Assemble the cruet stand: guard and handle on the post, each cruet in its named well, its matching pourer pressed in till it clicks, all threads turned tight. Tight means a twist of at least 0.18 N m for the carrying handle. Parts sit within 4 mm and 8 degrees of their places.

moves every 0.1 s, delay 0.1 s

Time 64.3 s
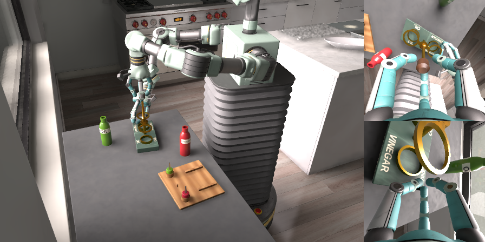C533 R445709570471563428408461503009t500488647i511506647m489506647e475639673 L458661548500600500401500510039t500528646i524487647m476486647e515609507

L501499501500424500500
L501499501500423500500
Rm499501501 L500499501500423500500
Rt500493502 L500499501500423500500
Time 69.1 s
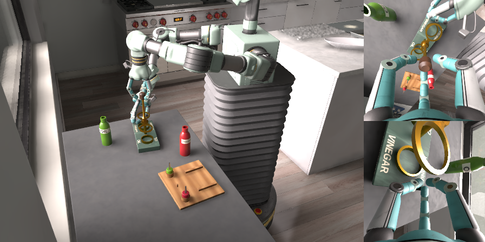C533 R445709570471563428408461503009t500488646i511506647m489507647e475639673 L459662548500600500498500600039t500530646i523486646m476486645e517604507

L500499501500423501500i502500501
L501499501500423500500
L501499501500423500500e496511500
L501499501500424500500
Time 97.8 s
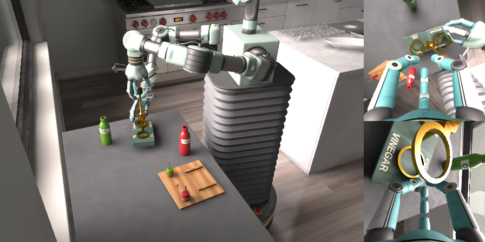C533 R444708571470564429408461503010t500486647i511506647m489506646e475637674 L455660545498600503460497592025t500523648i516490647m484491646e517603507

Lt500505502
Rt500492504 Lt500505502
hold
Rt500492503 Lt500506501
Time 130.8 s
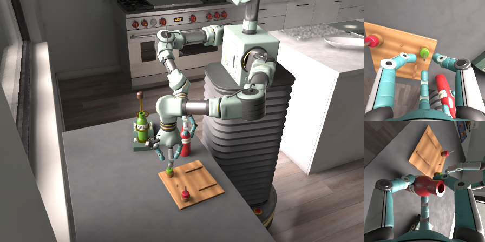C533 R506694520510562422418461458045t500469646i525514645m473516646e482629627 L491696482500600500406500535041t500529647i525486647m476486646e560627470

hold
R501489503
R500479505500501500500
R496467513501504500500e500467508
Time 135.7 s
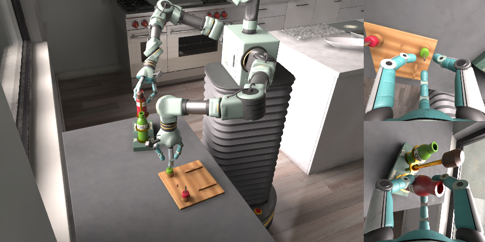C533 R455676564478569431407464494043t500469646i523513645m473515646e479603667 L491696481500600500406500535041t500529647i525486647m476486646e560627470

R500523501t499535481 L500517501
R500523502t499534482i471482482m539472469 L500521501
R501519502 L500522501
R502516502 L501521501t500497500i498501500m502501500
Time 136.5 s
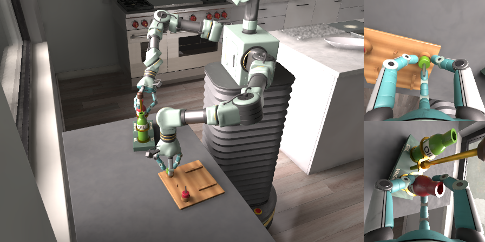C533 R455688564478569431407464494043t500470645i523513645m473515646e476615667 L490709481500600500406500535031t500524646i520488646m480488646e558631471

hold
Rt499534482i472482483m539472468 Lt500498501i499500502m500500502
Lt500489501i491505501m509505501
Lt500488500i490506500m510506500
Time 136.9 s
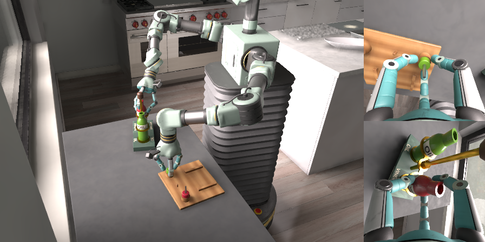C533 R455688564478569431407464495043t500470645i524513645m473515646e476615667 L490709481500600500406500535026t500521647i518489647m481489647e558631471

Lt500496498i494504497m506504497
Lt500485491i479512486m520512487
Lt500474482i467519472m533519473
Lt500468478i462521466m537521467
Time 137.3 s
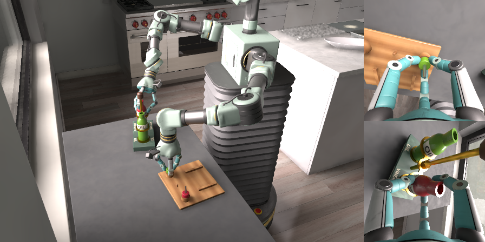C533 R455688564478569431407464495043t500470645i524513645m473515646e476615667 L490709481500600500406500535020t500518646i515491646m484491646e558631471

Rt499534482i472483484m539471468 Lm537521467
Lt500470480i464522467
Lm537522466
hold
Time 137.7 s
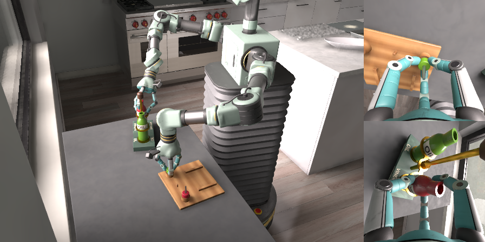C533 R455688564478569431407464494043t500470645i523513645m473515646e476615667 L490709481500600500406500535018t500516645i515491646m484491646e558631471

hold
Rt499518493i485491494m523483488
Rt500499500i499500500m501500500
Rt500499500i501501500m499501500
Rt500498500i502501500m498501500
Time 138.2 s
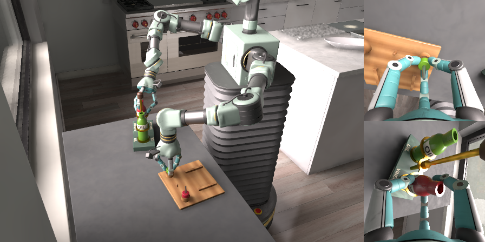C533 R455688564478569431407464494047t500467646i526514646m472517646e476615667 L490709481500600500406500535018t500516645i515491646m484491646e558631471

Rt500497500i502501500m497501500
Rt500495500i506504500m496502500
Rt500494500i508505500m496502500
Rt500497501i506504501
R502499501
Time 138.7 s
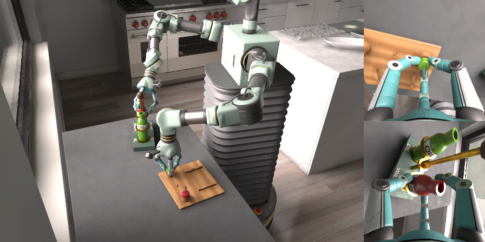C533 R455688564478569431407464495058t500462646i532518646m468518646e476615667 L490709481500600500406500535018t500516645i515491646m484491646e558631471

hold
R502494502t500498500i502501500m498501500 L501493502
R502483503i501501500 L501484502
R504472505499501497500 L498472506
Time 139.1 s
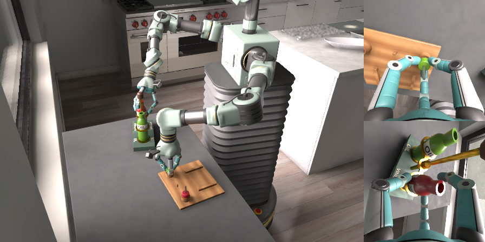C533 R455687564478569431407465495063t500460647i535520647m466519646e476614667 L490707481500600500406500535018t500516645i515491646m484491646e558631471

R508464507498504492500 L495462513
R515464510496507487500e511465507 L488457524
R523468513495509482500e510473514 L481458537
R531475517495510480500 L475461547500501499500
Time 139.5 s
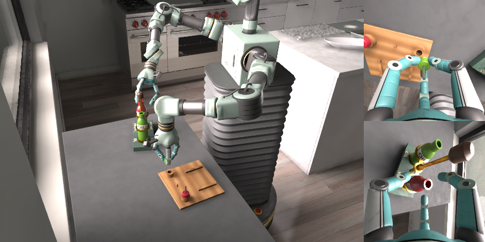C533 R457677566481569430404473500064t500459646i535520647m466520646e479605669 L488696486500600500406500535018t500516645i515491646m484491646e557627471

R536480519495511478500 L472463552
R540482519496511478500 L472464553
R542484519496511478500 L472464553
R543484519496510478500 L473464553500501500500
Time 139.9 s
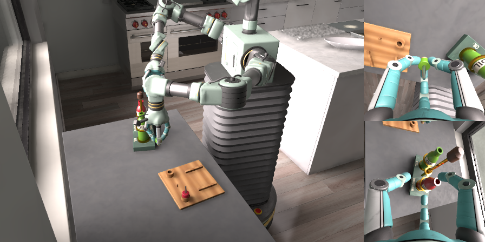C533 R469670572489569428401499514064t500459646i535520647m466520646e481601678 L478684502501600500406501535018t500516645i515491646m484491646e545621477

R542484519497510478500 L473464552
R540485518497510479500e507498522 L473465552500501500500
R536486516498509481500e506498519 L473466551
R530489513498507485500e505500516 L475469548500501500500
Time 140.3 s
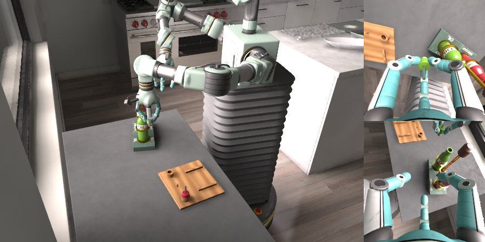C533 R484664579498568426407526526064t500459646i535520647m466520646e484600688 L467671522501600500407501536018t500516645i515491646m484491646e529612490

R523492510499505488500 L477473543
R516495507499504492500 L481483536
R509496503500502496500 L486497527500501500500
R505498501 L492508518t500471481i463521467m538522466
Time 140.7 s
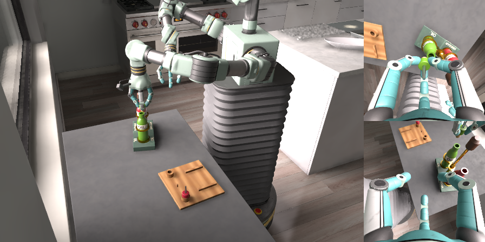C533 R490662582502567426412537531064t500459646i535520647m466520646e485600692 L459665535501600500407501537018t500516645i515491646m484491646e520608500

L497513509
L499511503
hold
hold
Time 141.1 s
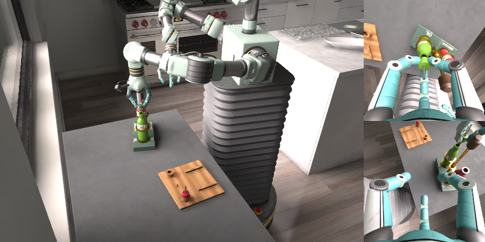C533 R490662581502567426412537531064t500459646i535520647m466520646e485600692 L458669537502600500407502538018t500516645i515491646m484491646e519611501

hold
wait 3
R502499499 L502499500
hold
hold
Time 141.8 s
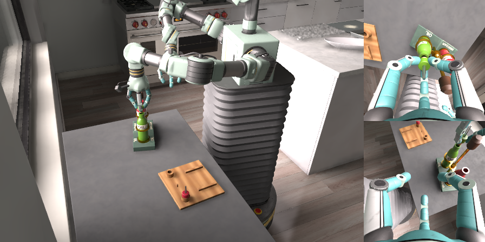C533 R490662581502567426412537531064t500459646i535520647m466520646e485600692 L458670537502600500407501538018t500516645i515491646m484491646e519611501

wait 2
L502500500
L503501499
L503503499
L502504500
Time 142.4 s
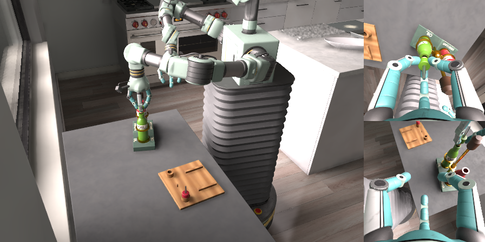C533 R490662581502567426412537531064t500459646i535520647m466520646e485600691 L458670536502600500407501538018t500516645i515491646m484491646e519611501

L502505500
L501505501
R501499500 L501506501
L501506501
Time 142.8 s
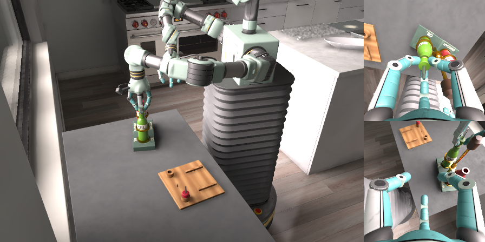C533 R490662581502567426412537531064t500459646i535520647m466520646e485600691 L458672536501600500407501538018t500516645i515491646m484491646e519612501

L502507500
L502509500500500499500
L502511500
L501512500
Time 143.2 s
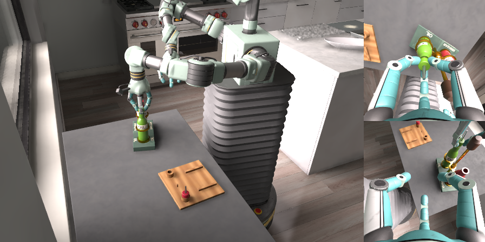C533 R490662581502567426412537531064t500459646i535520647m466520646e485600691 L458673537501600500407501538018t500516645i515491646m484491646e519613501

L502511500
L502512500
L502514500t500470480m537522467
L502516499
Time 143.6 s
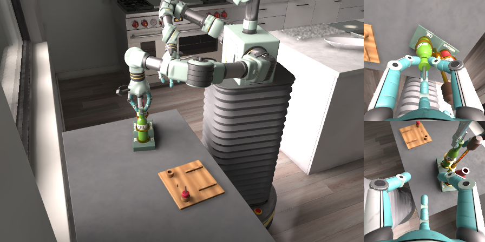C533 R490662581502567426412537531064t500459646i535520647m466520646e485600691 L458674537501600500407501537018t500516645i514491645m484491646e518614501

L502518499
L502519499
L502518500
L502520500
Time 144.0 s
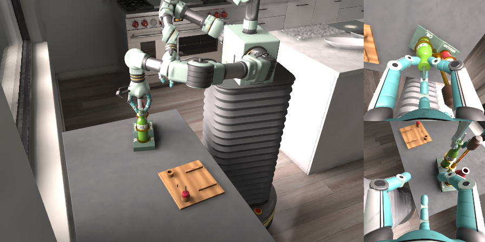C533 R490662581502567426412537531064t500459646i535520647m466520646e485600691 L458675537501600500407500537018t500516645i514491645m484490645e518615500

L503522500
L503524500
L499500499500500500500
hold
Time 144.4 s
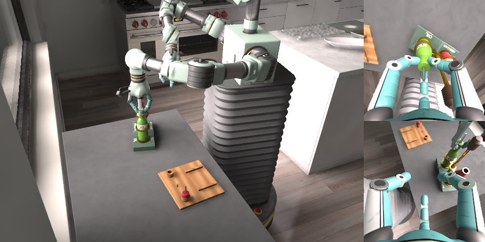C533 R490662581502567426412537531064t500459646i535520647m466520646e485600691 L458675537500600500407500537018t500516644i515490645m484490645e518615500

hold
hold
hold
hold
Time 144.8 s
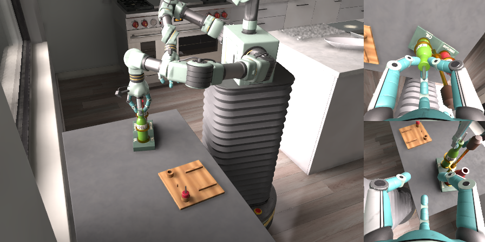C533 R490662581502567426412537531064t500459646i535520647m466520646e485600691 L457675536500600500407500537018t500516645i514491645m484490645e518614500

L502499500
L501497500
L501495500
L501493500
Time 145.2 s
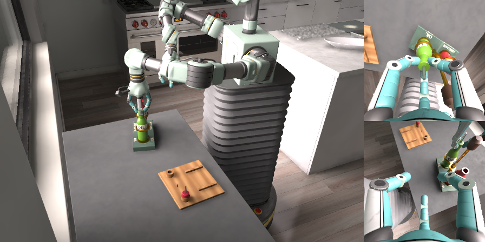C533 R489662581502567426412537531064t500459646i535520647m466520646e485600691 L458675536501600500407500537018t500516645i514491645m484491645e518614500

hold
hold
L502497501
hold
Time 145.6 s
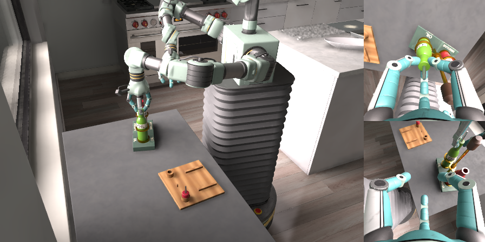C533 R490662581502567426412537531064t500459646i535520647m466520646e485600691 L458674536500600500407500537018t500516645i514491645m484491645e519613500

hold
L501501501
L501504501t500477486i471518478m530517478
Lt500492496i489507494m512507494
Lt500501500i501500500m499500500
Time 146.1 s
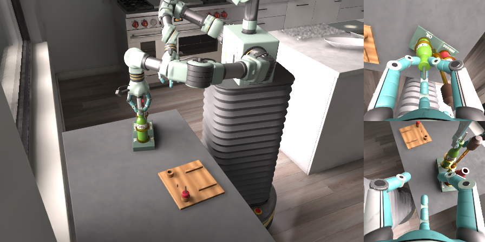C533 R490662581502567426412537531064t500459646i535520647m466520646e485600691 L458675536500600500407500537019t500517645i515491645m484490645e518614500

Lt500502500i501499500m498499500
Lt500502500i501499500
hold
L501497500t500503500i503498500m497498500
L502487500t500507500i508496500m493496500
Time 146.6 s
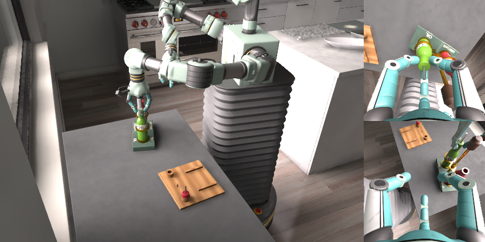C533 R490662581502567426412537531064t500459646i535520647m466520646e485600691 L458675536500600500407500537025t500520645i517489646m481489646e518614500

L502474499500501500500t500506501i507497501m495497501
L504460496500503500500t500506501m496498501
L507456491500505500500
L516470475500508500500
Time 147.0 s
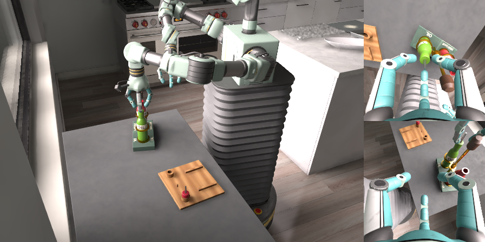C533 R490662581502567426412537531064t500459646i535520647m466520646e485600691 L458664535500600500408500540039t500527646i524486646m476486646e520608501

L524489459500510500500
L530507446500511500500
L532515442500512500500
L533518442500512500500
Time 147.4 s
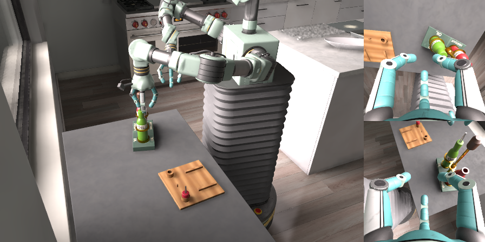C533 R490662581502567426412537531064t500459646i535520647m466520646e485600691 L465663522500600500413500549040t500528646i524486647m476486646e528606493

L533518443500512500500
L533518444500511500500
L532518444500511500500
L532518444499511500500
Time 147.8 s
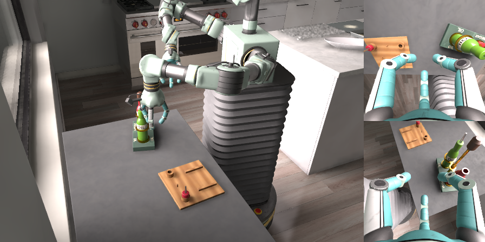C533 R490662581502567426412537531064t500459646i535520647m466520646e485600691 L478670500500600501421499562040t500528646i524486647m476486646e545612479

L532519444499511500500
L533518444499512500500
L533518443500512500500
L532518443500511500500
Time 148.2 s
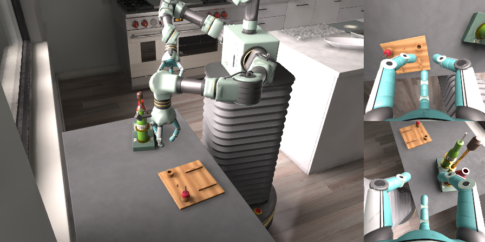C533 R490662581502567426412537531064t500459646i535520647m466520646e485600691 L489677481500600500431500572040t500528646i524486647m476486646e559616472

L532518444500511500500
L531518445499511500500
L530517448499511500500
L527518453499510500500
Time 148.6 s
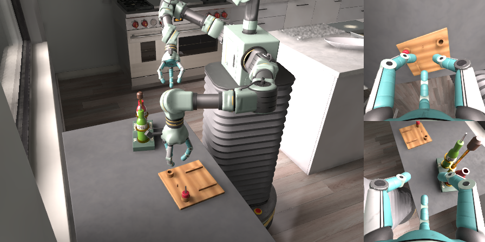C533 R490662581502567426412537531064t500459646i535520647m466520646e485600691 L499684462500600500440499580040t500528646i524486647m476486646e570621468

L524519461499509500500
L517522472499507500500
L511523483499506500500
L506520492500504500500
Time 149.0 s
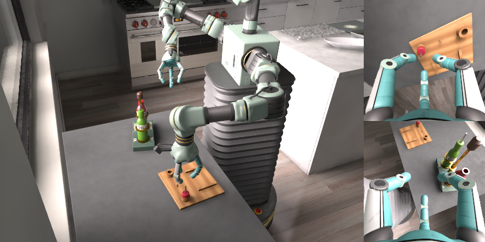C533 R490662581502567426412537531064t500459646i535520647m466520646e485600691 L505691451500600500448500585040t500528646i524486647m476486646e574624467

L504516497
L502509500500501500500
L501503501
hold
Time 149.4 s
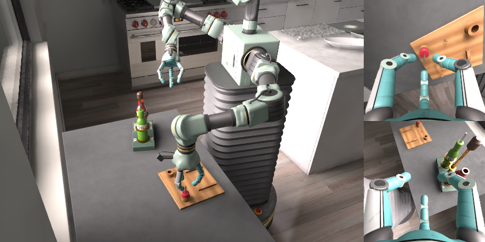C533 R490662581502567426412537531064t500459646i535520647m466520646e485600691 L506696450500600500450500587040t500528646i524486647m476486646e574626467

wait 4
L500498502
hold
hold
L501498502
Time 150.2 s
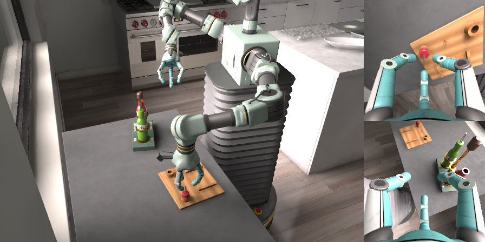C533 R490662581502567426412537531064t500459646i535520647m466520646e485600691 L506696450500600500450500587040t500528646i524486647m476486646e574626467

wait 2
L502503501
L501509501
L501517501
L501522501
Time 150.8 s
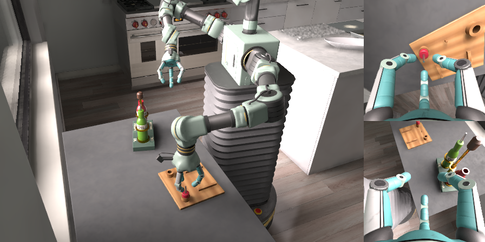C533 R490662581502567426412537531064t500459646i535520647m466520646e485600691 L506699450500600500450500587040t500528646i524486647m476486646e574627467

L501523501
L501521501t500498500i499501500m502501500
L501516501t500495498i492505497m508504497
L501512501t500498500i499501500m502501500
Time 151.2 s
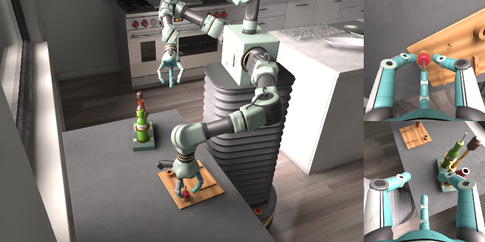C533 R490662581502567426412537531064t500459646i535520647m466520646e485600691 L506707450500600500450500587036t500526646i522487646m478487646e573630467

L501507501t500493498i491505497m509505497
Lt500501501i503498501m497499501
Lm497499501
Lt500500502i500500502m500500502
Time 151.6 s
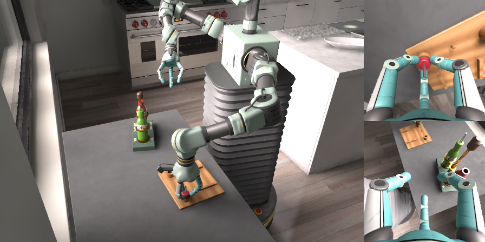C533 R490662581502567426412537531064t500459646i535520647m466520646e485600691 L506709450500600500450500587028t500523645i519489645m481489645e572630467

Lt500490501i492505501m508505501
Lt500489500
Lt500496498i496502498m504502498
Lt500487492i483510489m517510489
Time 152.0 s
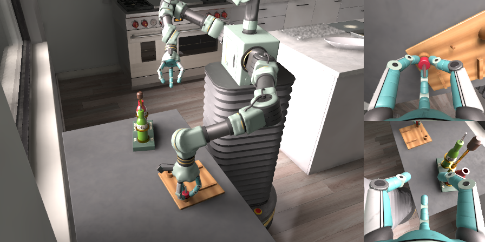C533 R490662581502567426412537531064t500459646i535520647m466520646e485600691 L506709450500600500450500587022t500519647i517490648m483490648e572630467

Lt500475484i469518475m531518475
Lt500468479i462522466m538522466
Lt500470480i463521468m537521467
Lm537521468
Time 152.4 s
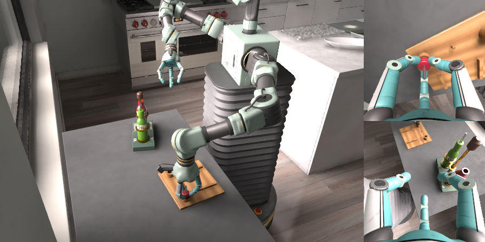C533 R490662581502567426412537531064t500459646i535520647m466520646e485600691 L506709450500600500450500587018t500517645i515492645m485491645e572630467

hold
Lt500471481
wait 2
L501487502499501500500
L501476504
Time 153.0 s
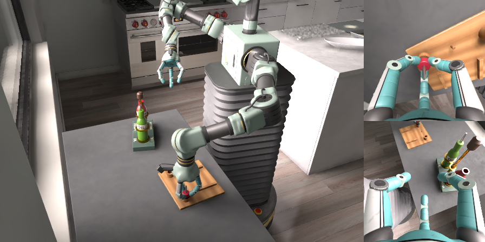C533 R490662581502567426412537531064t500459646i535520647m466520646e485600691 L506709450500600500450500587018t500517645i515491645m485491645e572630467

L499462511500502500500
L498455519500503500500
L494451533500504500500
L492451544500504500500e496481502
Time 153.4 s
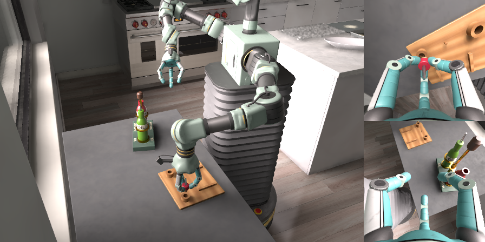C533 R490662581502567426412537531064t500459646i535520647m466520646e485600692 L505697453500600500452500588018t500517645i515491645m485491645e574626467

L490452551500504500500e491478504
L490453554500505500500
L490454554500505500500
L490453555500505500500
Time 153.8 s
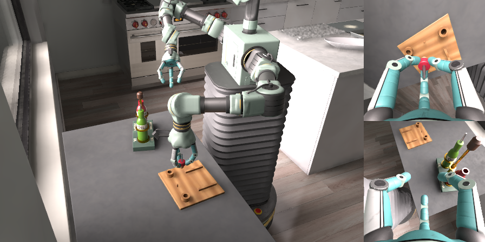C533 R490662581502567426412537531064t500459646i535520647m466520646e485600691 L502682470500600500457500590018t500517645i515491645m485491645e572619468

L490453555500504500500
L490454555500504499500
L490456556500505499500
L488459557501505500500
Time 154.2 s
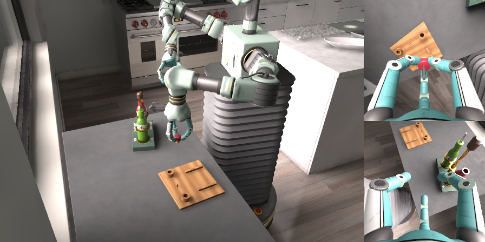C533 R490662581502567426412537531064t500459646i535520647m466520646e485600691 L497666488500600499462501592018t500517645i515491645m485491645e565611471

L484469560501505500500
L480480563500505500500
L476490566500505500500
L474496567500505500500
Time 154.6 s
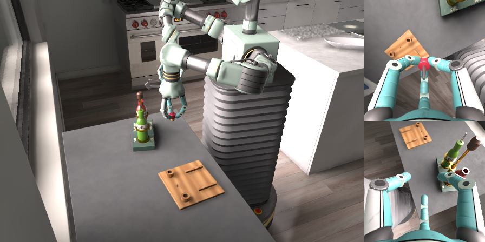C533 R490662581502567426412537531064t500459646i535520647m466520646e485600691 L491657508500600499467501594018t500517645i515491645m485491645e552604478

L473498567501505500500
L473499566501504500500i463520469m537522467
L474499566500504500500
L474499566500504500500
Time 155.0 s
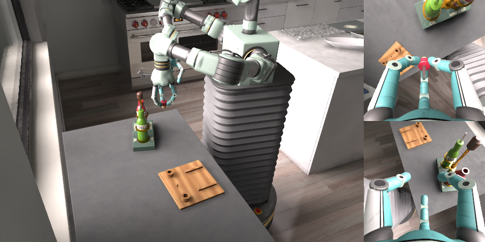C533 R490662581502567426412537531064t500459646i535520647m466520646e485600691 L481656529500600499472501596018t500517645i515491645m484491645e535602489

L474499566500505501500
L473499566501505501500
L472500563501505501500
L469502557500505500500
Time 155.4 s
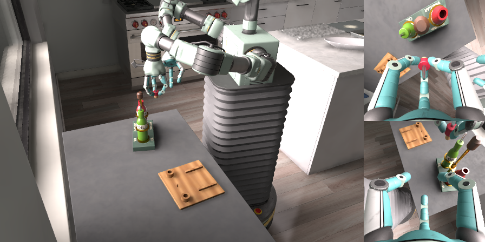C533 R490662581502567426412537531064t500459646i535520647m466520646e485600691 L472657551500600499478501597018t500517645i515491645m484491645e520600504

L465509541500505500500
L464516523500504501500
L470523508500503501500
L480525500500502501500
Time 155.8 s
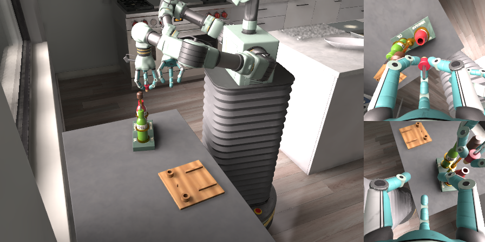C533 R489662582502567426412537531064t500459646i535520647m466520646e485600691 L460660565500600499483501599018t500517645i515491645m484491645e511603518

L490523498
L496518498501501501500
L500511499
hold
